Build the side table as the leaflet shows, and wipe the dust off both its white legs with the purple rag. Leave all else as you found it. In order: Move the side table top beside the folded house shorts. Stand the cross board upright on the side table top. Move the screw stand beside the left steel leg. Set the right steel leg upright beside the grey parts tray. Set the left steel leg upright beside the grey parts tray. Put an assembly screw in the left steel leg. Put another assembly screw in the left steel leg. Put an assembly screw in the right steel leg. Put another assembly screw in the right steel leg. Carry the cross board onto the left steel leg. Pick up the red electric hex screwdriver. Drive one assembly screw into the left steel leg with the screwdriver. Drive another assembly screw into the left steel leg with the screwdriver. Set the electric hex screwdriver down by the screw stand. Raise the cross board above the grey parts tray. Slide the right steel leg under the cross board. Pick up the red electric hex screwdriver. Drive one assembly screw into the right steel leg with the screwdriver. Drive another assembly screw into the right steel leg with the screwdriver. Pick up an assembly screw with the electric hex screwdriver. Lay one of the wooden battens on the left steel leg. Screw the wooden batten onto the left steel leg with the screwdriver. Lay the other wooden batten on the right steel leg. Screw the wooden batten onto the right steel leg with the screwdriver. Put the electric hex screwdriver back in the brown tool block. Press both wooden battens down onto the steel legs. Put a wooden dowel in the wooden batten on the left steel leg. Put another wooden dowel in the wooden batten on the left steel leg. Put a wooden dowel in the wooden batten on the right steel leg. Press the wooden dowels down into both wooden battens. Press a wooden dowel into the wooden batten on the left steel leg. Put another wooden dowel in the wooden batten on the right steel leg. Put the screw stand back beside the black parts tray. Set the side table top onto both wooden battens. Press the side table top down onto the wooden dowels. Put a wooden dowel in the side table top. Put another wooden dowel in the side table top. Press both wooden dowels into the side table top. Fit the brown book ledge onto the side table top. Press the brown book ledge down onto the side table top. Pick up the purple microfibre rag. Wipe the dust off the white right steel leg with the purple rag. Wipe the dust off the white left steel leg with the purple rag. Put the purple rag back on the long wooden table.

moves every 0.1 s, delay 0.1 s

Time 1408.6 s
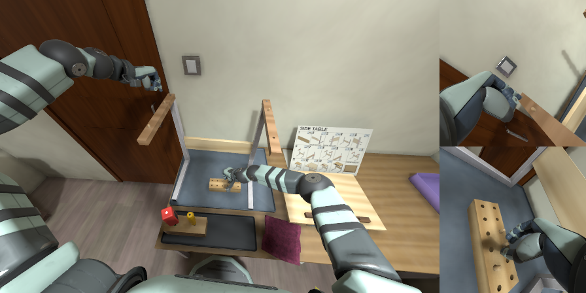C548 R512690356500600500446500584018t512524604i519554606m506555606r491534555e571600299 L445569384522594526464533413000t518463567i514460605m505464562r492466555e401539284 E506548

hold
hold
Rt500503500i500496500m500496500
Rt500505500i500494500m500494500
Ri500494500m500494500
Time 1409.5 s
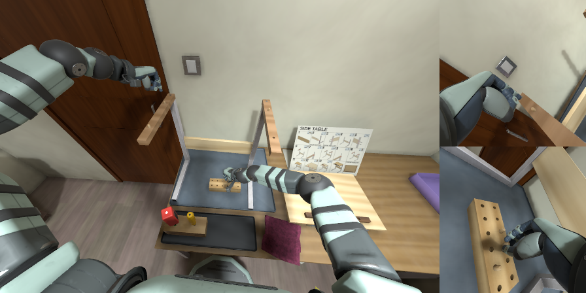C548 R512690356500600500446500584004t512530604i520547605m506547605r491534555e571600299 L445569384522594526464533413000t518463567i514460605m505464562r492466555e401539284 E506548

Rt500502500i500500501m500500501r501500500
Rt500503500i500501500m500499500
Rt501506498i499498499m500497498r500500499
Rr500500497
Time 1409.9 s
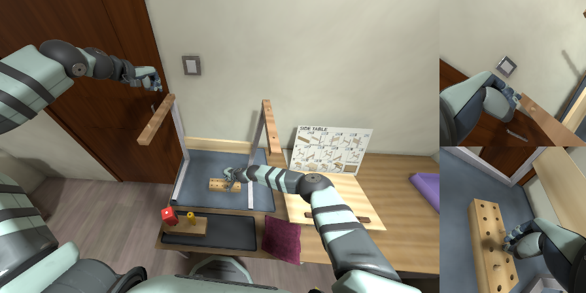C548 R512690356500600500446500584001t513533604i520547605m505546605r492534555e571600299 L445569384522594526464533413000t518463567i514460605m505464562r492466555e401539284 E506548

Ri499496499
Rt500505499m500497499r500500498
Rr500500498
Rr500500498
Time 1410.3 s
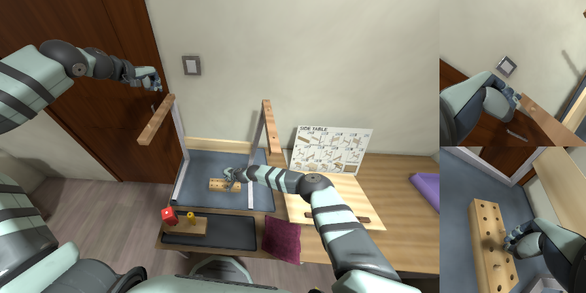C548 R512690356500600500446500584000t513533604i519546605m505545604r492534551e571600299 L445569384522594526464533413000t518463567i514460605m505464562r492466555e401539284 E506548

Rt500506498r500500498
Rt500505499r500501498
Rt500504499i500497499m500498500
Rt500503499m500499500
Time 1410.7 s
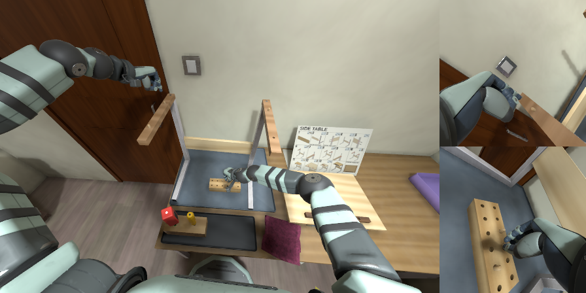C548 R512690356500600500446500584000t513533604i520546605m505545605r492534549e571600299 L445569384522594526464533413000t518463567i514460605m505464562r492466555e401539284 E506548

Rt499502499i500499499r500501500
Rr500500501
Rr500500502
Rt500503499
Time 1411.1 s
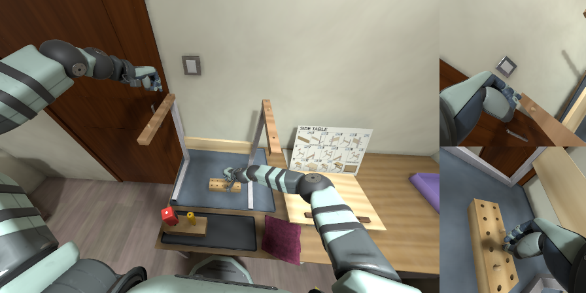C548 R512690356500600500446500584001t512532604i520546605m505545605r492535550e571600299 L445569384522594526464533413000t518463567i514460605m505464562r492466555e401539284 E506548

Ri499498500
R500498499t500504499m500498499
R500496499i499497499r500500499e501502499
R501493499
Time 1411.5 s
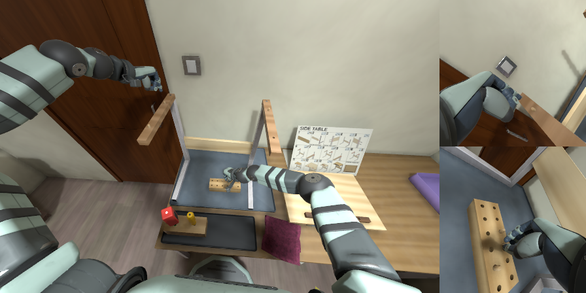C548 R512689357500600500446500584001t512532604i519546605m505545605r492535551e571600299 L445569384522594526464533413000t518463567i514460605m505464562r492466555e401539284 E506548

R502491498t500503499i500498499
R501487499i500499500
R501485499r500500501
R501483499
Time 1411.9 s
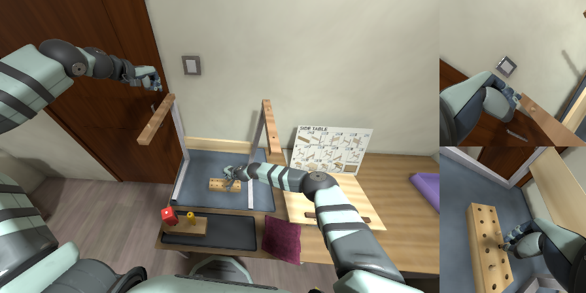C548 R512685356500600500446500584001t512532604i520546605m506545605r492535550e573598299 L445569384522594526464533413000t518463567i514460605m505464562r492466555e401539284 E506548

R500485499
R500490499t500502500m500499500
R501494499t500501500r500500501
Ri500499500
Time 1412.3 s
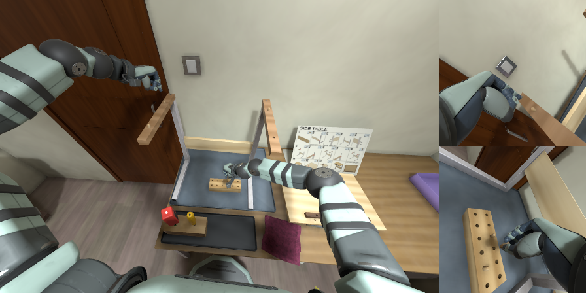C548 R512680357500600500446500584001t512532604i520546605m506546605r492535551e574595300 L445569384522594526464533413000t518463567i514460605m505464562r492466555e401539284 E506548

Rm500499500r500499502
hold
Rt500501500
Ri500500499m500500499r500500501
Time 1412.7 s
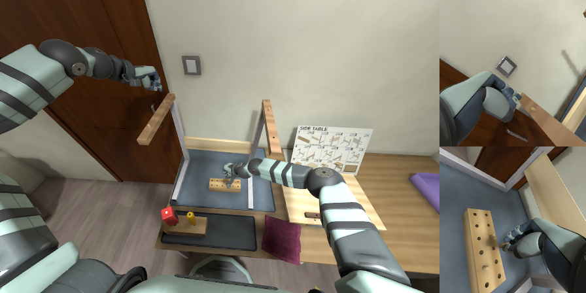C548 R512680356500600500446500584001t512532605i520546605m506546606r492534553e575594300 L445569384522594526464533413000t518463567i514460605m505464562r492466555e401539284 E506548

hold
hold
hold
R502497494
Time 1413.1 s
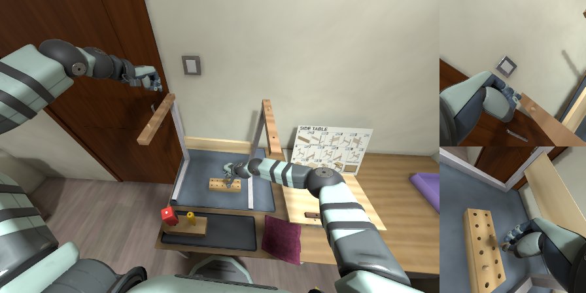C548 R512680356500600500446500584002t512532605i520546605m506546605r492534553e575594300 L445569384522594526464533413000t518463567i514460605m505464562r492466555e401539284 E506548

R504494488501500500500r500500501
R507487476502500499500
R510479462503500499500e530489491
R512475453504501498500e533489488
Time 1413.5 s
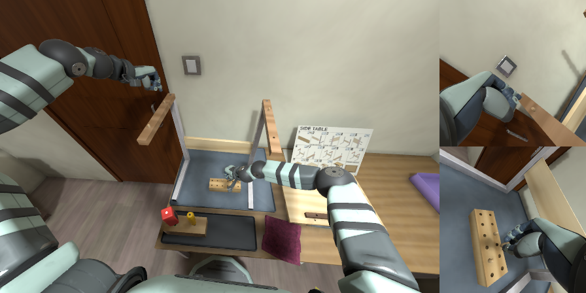C548 R515675346501600503446498584002t512532605i520546605m506546605r492534554e584591297 L445569384522594526464533413000t518463567i514460605m505464562r492466555e402539283 E506548

R513474450504501498500
R512473450504500498500
R511472452504500498500
R507467461
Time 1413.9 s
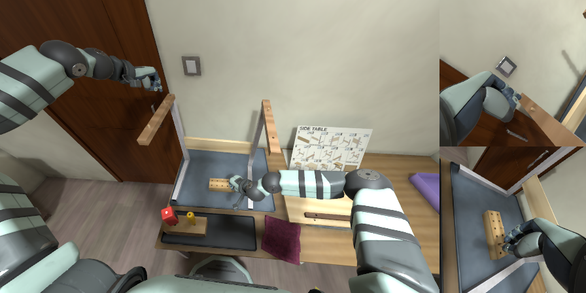C548 R520663326504599510447494584002t512532605i520546605m506546605r492534554e595584292 L444569384522594526464533413000t518463567i514460605m505464562r492466555e401539284 E506548

R502461473501501499500 L501499499
R496453488m500499500e488464509
R491446500499501498500e480457510
R489443505e478452507 Le501504503
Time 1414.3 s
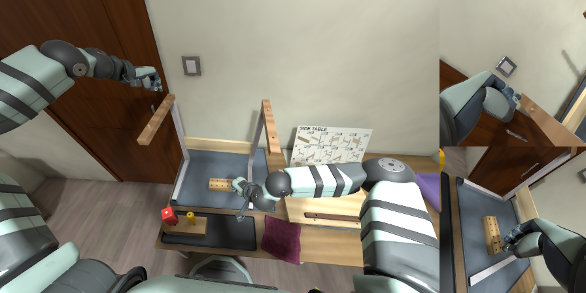C548 R520647319505599511447493585002t512532605i520546605m506546605r492534554e594574294 L445569384521594526464533413000t518463567i514460605m505464562r492466555e401539284 E506548

R488443506498502498500e481452501
R488443506498502498500e483457497
R489442506e485454490
R489442505499501499500e487453485
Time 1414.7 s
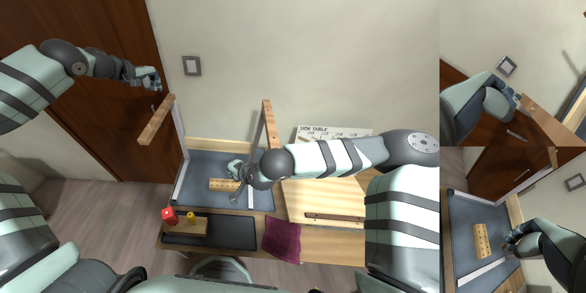C548 R514619323508599509449497586002t512532605i520546605m506546605r492534554e585549293 L445569384522594526464533413000t518463567i514460605m505464562r492466555e401540284 E506548

R489442506498501499500
R489443506498501499500e486462481
R489443506499501499500e485464480
R489444506499501499500e482464477
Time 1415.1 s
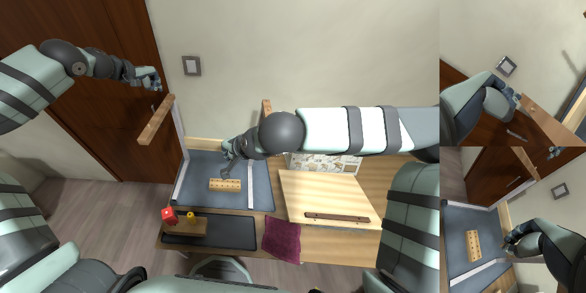C548 R510597326510599506450499587002t512532605i520546605m506546605r492534554e580535287 L445569384522594526464533413000t518463567i514460605m505464562r492466555e401540284 E506548

R490444506499501499500e481468477
R493445506499501499500e481477482
R498451508
R513466513501500501500
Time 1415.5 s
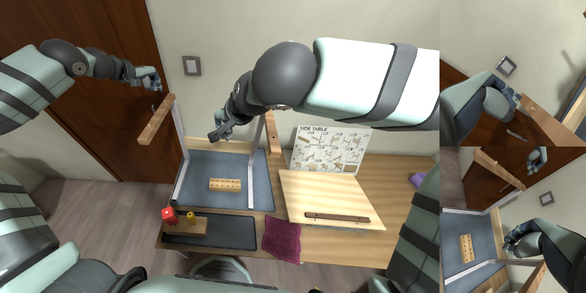C548 R506570330511599504452502588002t512532605i520546605m506546605r492534554e572520276 L445569384522594527464533413000t518463567i514460605m505464562r492466555e402540285 E506548

R530481518502499502500
R544493523502498503500
R552501525502497504500
R554504525502497505500
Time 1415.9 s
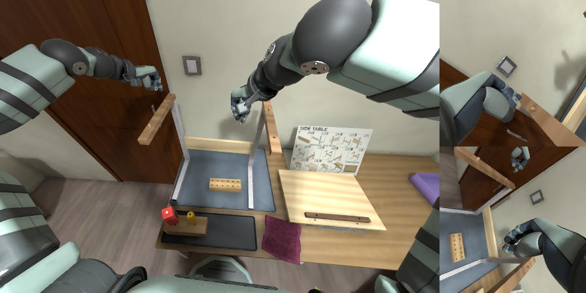C548 R522566339507600507449497586002t512532605i520546605m506546605r492534554e584523273 L445569384522594526464533413000t518463567i514460605m505464562r492466555e402540284 E506548

R552504524502497504500e535522500
R547505522502498504500
R541509519502498503500
R528513513502499502500
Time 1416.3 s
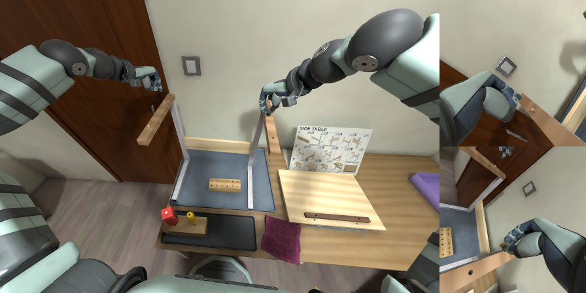C548 R542569350500600510446492584002t512532605i520546605m506546605r492534554e597532272 L445569384521594526464533413000t518463567i514460605m505464562r492466555e401540284 E506548

R515515506
R506512501
R501507499
hold
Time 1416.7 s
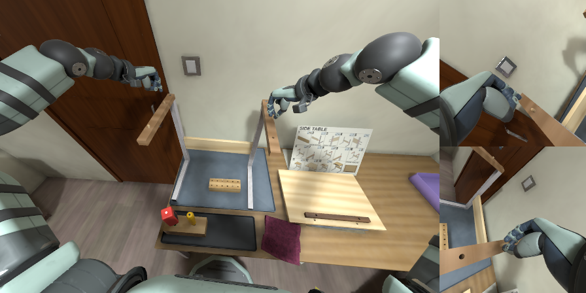C548 R546574352499599511446490584002t512532605i520546605m506546605r492534554e600535272 L445569384521594526464533413000t518463567i514460605m505464562r492466555e401540284 E506548

R499500498500499500500
hold
hold
R501500499
hold
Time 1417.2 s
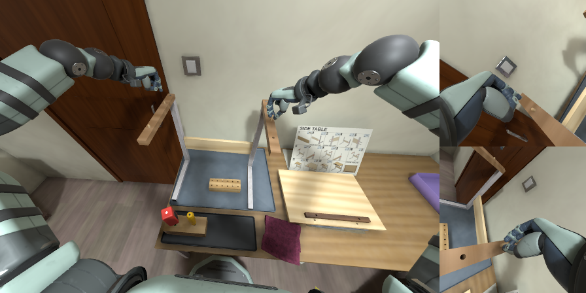C548 R546574352499599511445491583002t512532605i520546605m506546605r492534554e600535273 L445569384521594526464533413000t518463567i514460605m505464562r492466555e401540284 E506548

hold
hold
R500499492
R499499485
R499499482
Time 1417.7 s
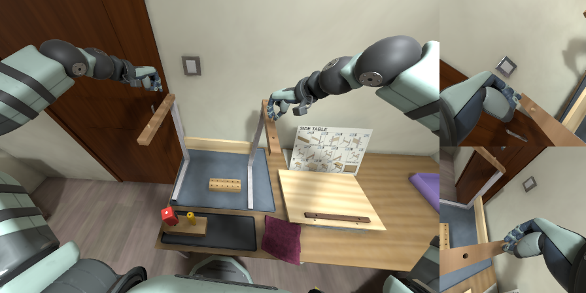C548 R545575349499599511445491583002t512532605i520546605m506546605r492534554e602535271 L445569384522594526464533413000t518463567i514460605m505464562r492466555e401540284 E506548

R500499484
R500499490
hold
hold
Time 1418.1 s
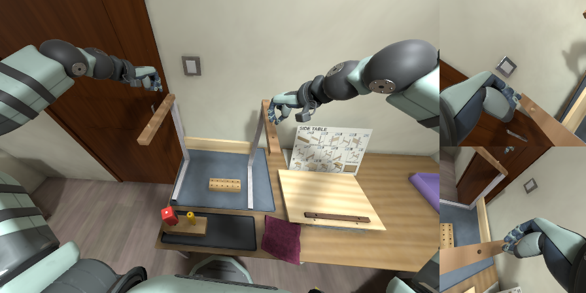C548 R545574345499599511445490583002t512532605i520546605m506546605r492534554e603535269 L445569384521594527464533413000t518463567i514460605m505464562r492466555e401540285 E506548

R500500499
hold
hold
hold
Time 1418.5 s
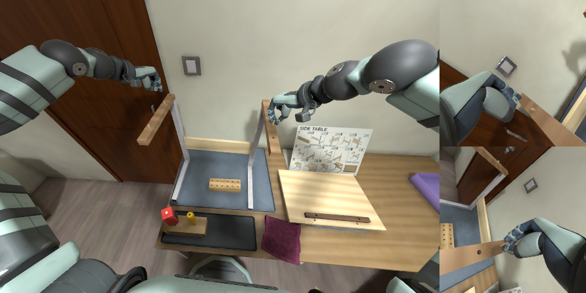C548 R545574345499599511445491583002t512532605i520546605m506546605r492534554e603535269 L445569384521594526464533413000t518463567i514460605m505464562r492466555e401540284 E506548

hold
R500501489
R499502480
R499501476
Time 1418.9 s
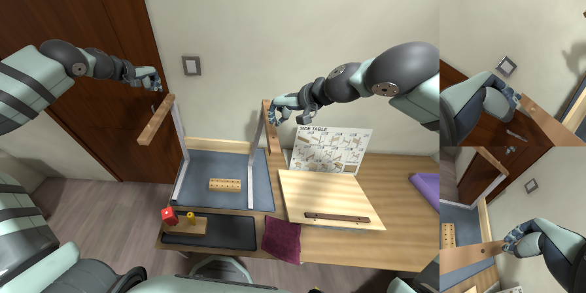C548 R545575342499599511445491583002t512532605i520546605m506546605r492534554e604535268 L445569384522594526464533413000t518463567i514460605m505464562r492466555e401540284 E506548

R499501477
R499501486
R500500495
hold
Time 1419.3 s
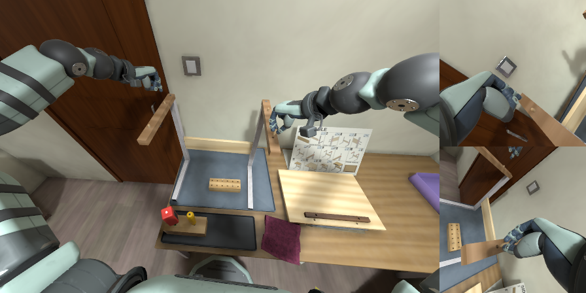C548 R544576336499599511445490583002t512532605i520546605m506546605r492534554e607536264 L445569384521594527464533413000t518463567i514460605m505464562r492466555e401540285 E506548

hold
hold
hold
hold
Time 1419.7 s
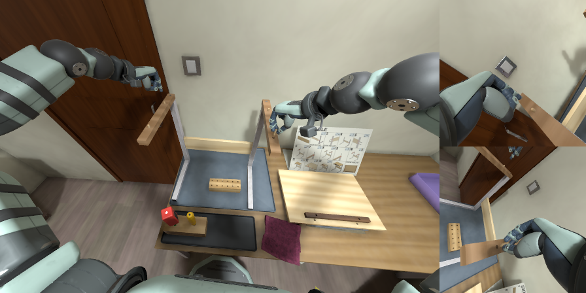C548 R545576335499599511445491583002t512532605i520546605m506546605r492534554e607536264 L445569384521594526464533413000t518463567i514460605m505464562r492466555e401540284 E506548

hold
R500500498
R500502497
R500503497
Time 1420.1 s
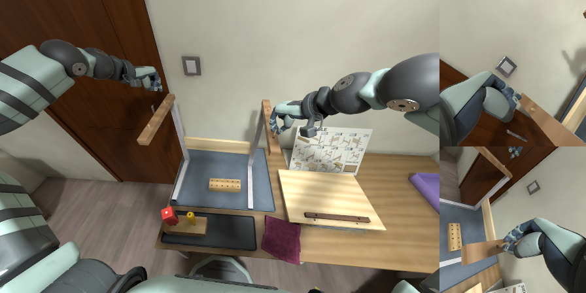C548 R544576335499599511445491583002t512532605i520546605m506546605r492534554e608536264 L445569384522594526464533413000t518463567i514460605m505464562r492466555e401540284 E506548

R500503497
hold
R500501498
R500501499
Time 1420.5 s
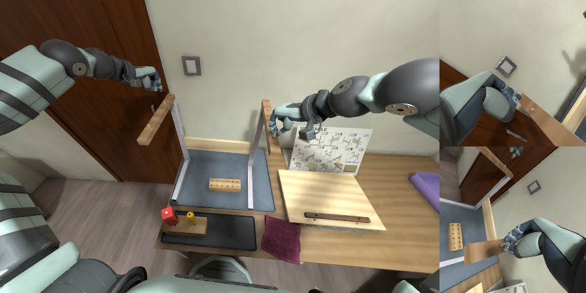C548 R544577335499599511445491583002t512532605i520546605m506546605r492534554e608536264 L445569384521594526464533413000t518463567i514460605m505464562r492466555e401540284 E506548

R500501499
R500501499t501501499
R500501498
R501501498
